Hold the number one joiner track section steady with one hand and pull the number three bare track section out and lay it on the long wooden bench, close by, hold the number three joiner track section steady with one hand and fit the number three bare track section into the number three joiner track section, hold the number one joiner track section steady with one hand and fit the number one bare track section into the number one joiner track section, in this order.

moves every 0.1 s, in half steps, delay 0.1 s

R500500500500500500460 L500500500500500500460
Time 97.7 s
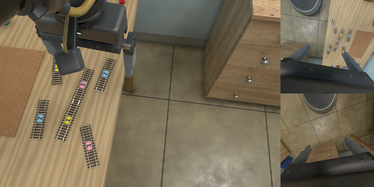C564 R595611293500600500402500521110e646530257 L480594308500600500402500521110e460521248

R492504501499504504460 L499504502500506500460
R480508502497510510460e506504502 L497510503500514500460
R459518502492520522500e517520514 L492520506500528500460
R438526505490530534460 L488532511500544500464
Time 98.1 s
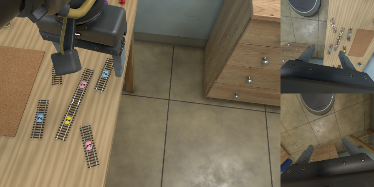C564 R591613293493600498404494527081e647531258 L479596309500600500405500530064e460522249

R421532507487538544472 L486542514500556500500
R413534511486542548500 L487546515500562500500
R411534509485544550500 L486546514500564500500
R411534509485544550500 L484546513500564500500
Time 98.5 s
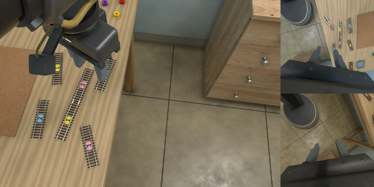C564 R574619295463593495420471553053e656548267 L477605312500600500424500565042e458525251

R413532511485544550500 L483546514500564500500
R412532512485544550500 L484546516500564500500
R412530515485544550500 L484546516502562501500
R412530515485544550500 L483546514502562501500
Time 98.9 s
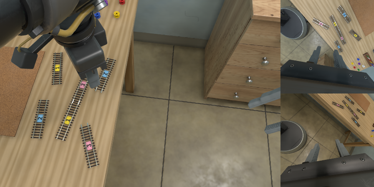C564 R557626297434575501452457577053e661570274 L473614315500600499460501591042e457528255

R415528515485544550500 L483546514501562498500
R418528514486544551500 L484544516501564498500
R418530517486546551500 L484546516500564500500
R418528517485546550500 L486546514502564501500
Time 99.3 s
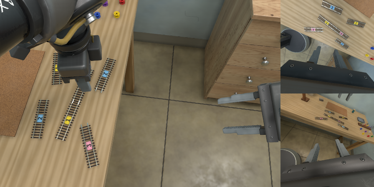C564 R540632300416551517492457590053e660595277 L470623318500600500502500600042e457531259

R419528516485544550500 L483546514502564501500
R421528517486544548500 L483546514500564500500
R422530518487544549500 L483546514500564500500
R425530518486546548500 L484546516500564500500
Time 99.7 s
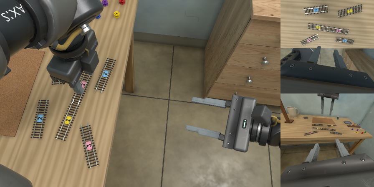C564 R524637304411525539531471590053e650623273 L467633321500600499545501589042e458535264

R428532518486546548500 L483546514502564501500
R432528516486544548500 L484544513501564498500
R444524513488536539500 L484544513501562498500
R461520509493528528500 L484546516500562500500
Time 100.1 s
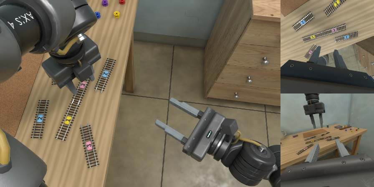C564 R511643307421505561561494579053e630647260 L463642324500600500579500562042e458539268

R479510506497518516500 L484546516502564501500
R492504501499508507500 L486544517502564501500
L486544514500564500500
L484546513500564500500e495534522
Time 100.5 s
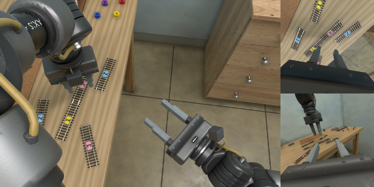C564 R508644308426500567567500574053e624651256 L460651327500600500598500522042e461543274

R500500500 L484544513501562498500e492536519
L486544514501558498500e499532520
L488536511500548500500
L492524509502536501500
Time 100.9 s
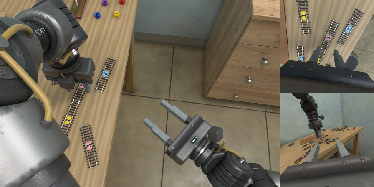C564 R508644308426500567567500574053e624651256 L457660329500600499598500482042e461549278

L496512505502520501500
hold
L498500499500502500500
L500500500
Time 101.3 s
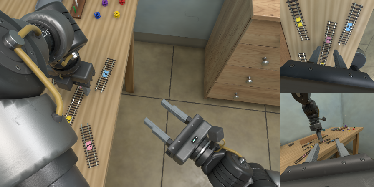C564 R508644308426500567567500574053e624651256 L457662330500600500596500473042e461550279

hold
hold
L500504500
L497508500
L496510502
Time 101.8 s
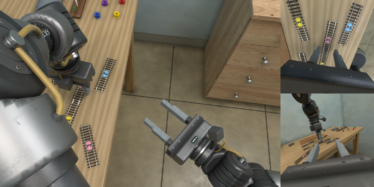C564 R508644308426500567567500574053e624651256 L456662330500600500596500473042e461551280

L496510502
L497508500
L497508500
L497510500
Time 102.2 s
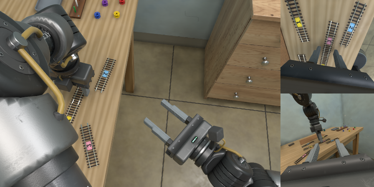C564 R508644308426500567567500574053e624651256 L456664330500600500596500473042e461553280

L500510500
L500510500
L500508500
L500508500
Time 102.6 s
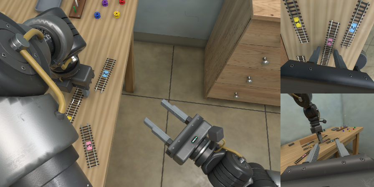C564 R508644308426500567567500574053e624651256 L455666330500600500596500473042e461554281

L501506498
L501506498
L501506498
L500508500
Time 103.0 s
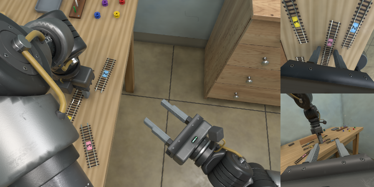C564 R508644308426500567567500574053e624651256 L455668330500600500596500473042e461555281

L500500500
hold
hold
hold
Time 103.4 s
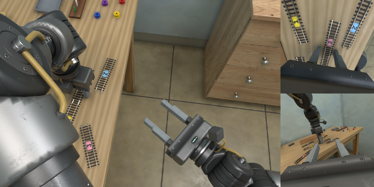C564 R508644308426500567567500574053e624651256 L455668330500600500596500473042e461555281

hold
hold
L500500500500500500473
hold
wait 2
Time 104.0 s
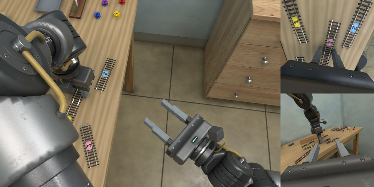C564 R508644308426500567567500574053e624651256 L455668330500600500596500473029e461555281

hold
hold
L501488498
L503474500
L510460501500490500500
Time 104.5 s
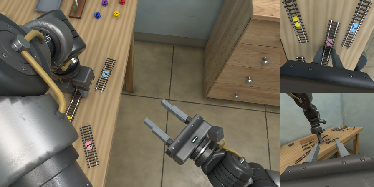C564 R508644308426500567567500574053e624651256 L455665330500600500596500473029e461553280

L520454501500476500500
L533460504500460500500
L543472505500446500500
L549480504500438500500
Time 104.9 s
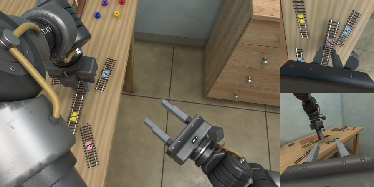C564 R508644308426500567567500574053e624651256 L461658331500600500600500498029e462549279

L550480505500436500500
L551480504500436500500
L551480504498436499500
L551482504498438499500
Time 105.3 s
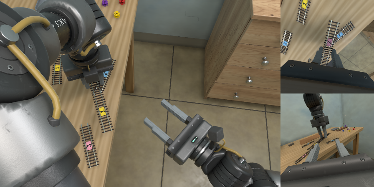C564 R508644308426500567567500574053e624651256 L471654332500600500591500541029e463548279

L550480505500438500500
L548478499500446500500
L546474489500458500500
L541470479500476500500
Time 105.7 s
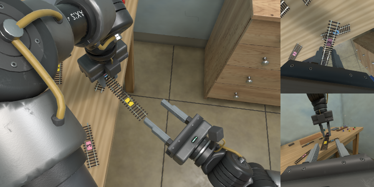C564 R508644308426500567567500574053e624651256 L481650332500600500570500571029e465546279

L536466476e494484485
L526472478e487494487
R500500500500500500462 L518482484498500499500e488500490
L509492492
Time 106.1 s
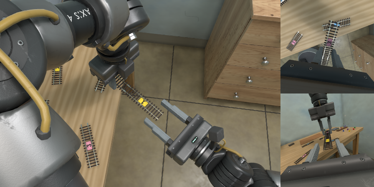C564 R508644308426500567567500574048e624651256 L486645327500600500567500574029e464544277

hold
hold
hold
hold
hold
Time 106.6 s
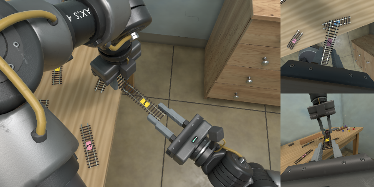C564 R508644308426500567567500574029e624651256 L487644327500600500567500574029e464544277

hold
L496500502
L493500505
L491500508
L488500511
L488498511
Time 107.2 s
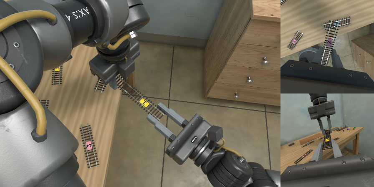C564 R508644308426500567567500574029e624651256 L486644328501600500567500574029e464544277

L492498506
hold
hold
hold
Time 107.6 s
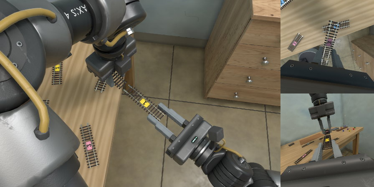C564 R508644308426500567567500574029e624651256 L484644329500600500567500574029e464544277

L495500506
L485502511500504500500
L473508517500516500500
L463516519502530501500
L456522515502546501500
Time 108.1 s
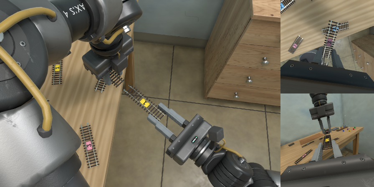C564 R508644308426500567567500574029e624651256 L481645332500600500572500569029e464546278

L452526514500556500500
L450528513500560500500
L453530513500560500500
L453530513500560500500
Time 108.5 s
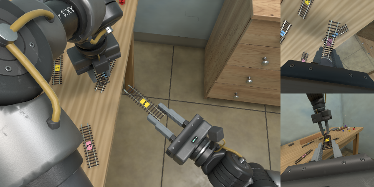C564 R508644308426500567567500574029e624651256 L471651335500600500593500538029e464548280

L453530513500560500500
L451528511502560501500
L453530510502558501500
L460534511503550500500
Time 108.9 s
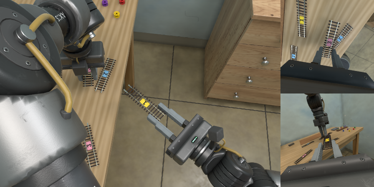C564 R508644308426500567567500574029e624651256 L461657337500600500600500497029e464552282

L470540508500540500500
L481542505500524500500
L490540502500512500500
L497528500
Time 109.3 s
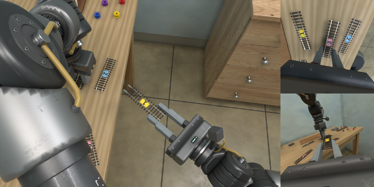C564 R508644308426500567567500574029e624651256 L456665338500600499596500474029e464558285

L500514500
hold
hold
L501500498
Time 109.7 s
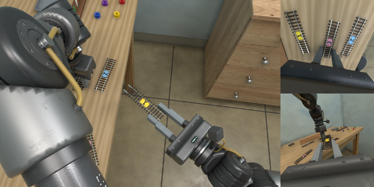C564 R508644308426500567567500574029e624651256 L456668339500600500596500473029e464559286

hold
hold
L500500500500500500514
hold
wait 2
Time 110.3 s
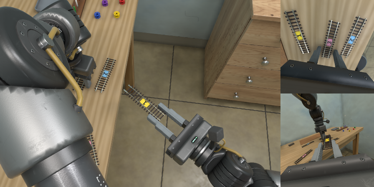C564 R508644308426500567567500574029e624651256 L456667338500600500596500473043e464559285

L500494500
L500482500
L509464495500494500500
L523446488497484500500
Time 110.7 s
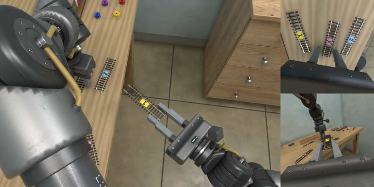C564 R508644308426500567567500574029e624651256 L456664338500600500597500474043e464557284

L543434476496470499500
L565430466494456498500
L578430456491446498500
L587432453490440497500
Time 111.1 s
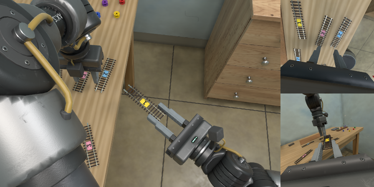C564 R508644308426500567567500574029e624651256 L467651332502600497600498501043e464546279

L588436451490438497500e488470471
L589438450490438497500e481482473
L589448450490436497500e484488479
L591464451490436497500e492492488
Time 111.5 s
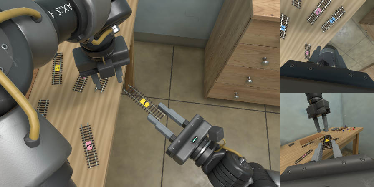C564 R508644308426500567567500574029e624651256 L485639323506600493591497542043e462541273

L585484454490440497500
L576502459490448497500
L556520471493462496500
L533532483494478498500
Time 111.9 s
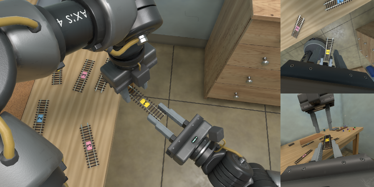C564 R508644308426500567567500574029e624650256 L499638315511599490570499571043e461542273

L515534492497490497500
L505528497498496499500
L503516500
L500506500
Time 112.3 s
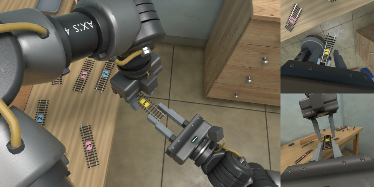C564 R508644308426500567567500574029e624650256 L501644314512599489567500574043e460545275

L500502500500500500473
L500500500
hold
hold
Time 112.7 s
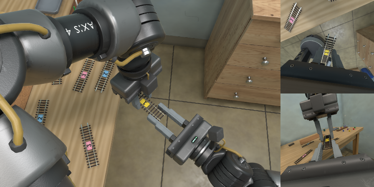C564 R508644308426500567567500574029e624650256 L501644314512599489567500574029e460545275

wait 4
R500500500500500500525
hold
hold
hold
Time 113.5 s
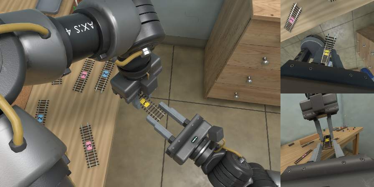C564 R508644308426500567567500574050e624650256 L501644314512599489567500574029e460545275

hold
hold
L497502503
L491508508
L479520516502502501500
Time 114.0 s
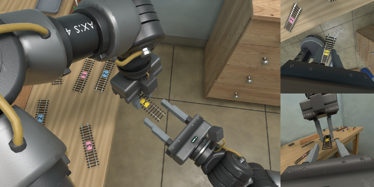C564 R508644308426500567567500574054e624650256 L501644315512599489567500574029e460546276

L465530526502504501500
L448534524500512500500
L429532513500526500500
L413528498503542500500
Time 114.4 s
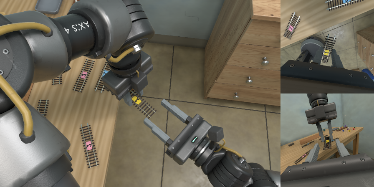C564 R508644308426500567567500574054e624650256 L493650319511599488571500570029e460549277

L402522486503556500500
L395520480502562501500
L392518480502564501500
L395520480502564501500
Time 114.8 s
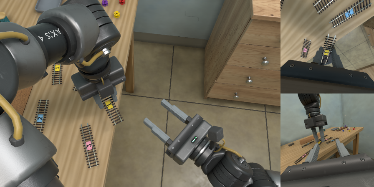C564 R508644308426500567567500574054e624650256 L473655316507599486592499539029e455550274

L392518480503566503500
L400522479503560503500
R501498498 L412528484502554501500
L438536487499540502500
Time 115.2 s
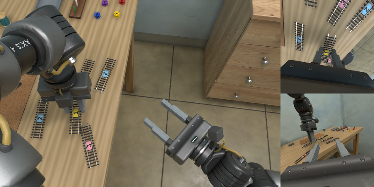C564 R508644308426500567567500574054e624650256 L453659312500599486600499498029e451551271

L464540493500522503500
L484536497502510501500
L496524499
L500510500
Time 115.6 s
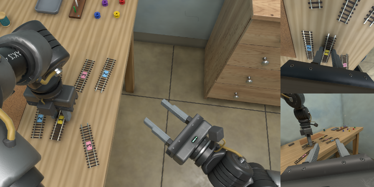C564 R508644308426500567567500574054e624650256 L446666311498599486599500483029e450555272

L503504500
hold
hold
hold
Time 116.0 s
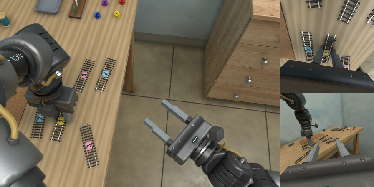C564 R508644308426500567567500574054e624650256 L446667311497599486598500483029e451555273

L502500501501500498514
R500500500
hold
hold
L500496500
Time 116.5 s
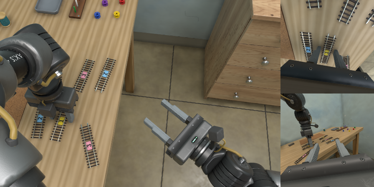C564 R508644308426500567567500574054e624650256 L446667311498599486598500483042e450555272

L500486500e496496492
L505474494499496502500e496488486
L516466484497488500500e494482482
L533468470497476500500
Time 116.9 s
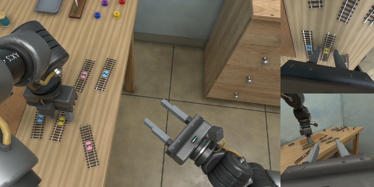C564 R508644308426500567567500574054e624651256 L447663310498599486599500486043e450553270

L553480453496464499500
L566492440493454499500
L571500437490452499500
L562502445493456499500
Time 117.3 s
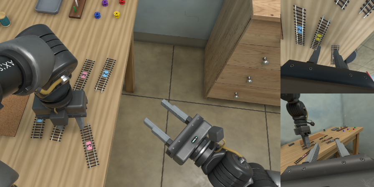C564 R508644308426500567567500574054e624651256 L459661300503598482599500514043e446551264

L546502460494468500500
L528502476496482499500
hold
L503500497498498499500
